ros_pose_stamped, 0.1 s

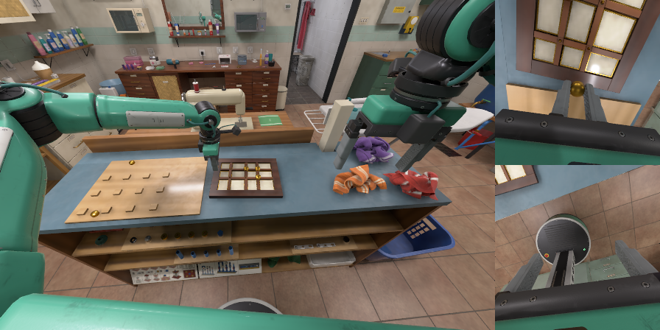R 385 -218 315, 0 0 -100, 0 -100 0, 110. L 597 160 84, 0 0 -100, -99 -14 0, 21. Base. Camera 138 5 531, 72 5 -69, 6 -100 0
right_pose: {position: {x: 0.3849, y: -0.2184, z: 0.3148}, orientation: {x: 1.000, y: 0.000, z: -0.001, w: 0.000}}
right_gripper: {position: 0.1100}
left_pose: {position: {x: 0.5972, y: 0.1599, z: 0.0844}, orientation: {x: -0.755, y: 0.656, z: 0.001, w: 0.000}}
left_gripper: {position: 0.0207}
base: {forward: 0.0000, left: 0.0000, turn_left: 0.000}

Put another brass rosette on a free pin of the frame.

right_pose: {position: {x: 0.3849, y: -0.2184, z: 0.3147}, orientation: {x: 1.000, y: 0.000, z: -0.001, w: 0.000}}
left_pose: {position: {x: 0.5976, y: 0.1058, z: 0.0820}, orientation: {x: -0.755, y: 0.656, z: -0.001, w: 0.000}}
left_gripper: {position: 0.0000}
base: {forward: -0.0001, left: 0.0000, turn_left: 0.000}
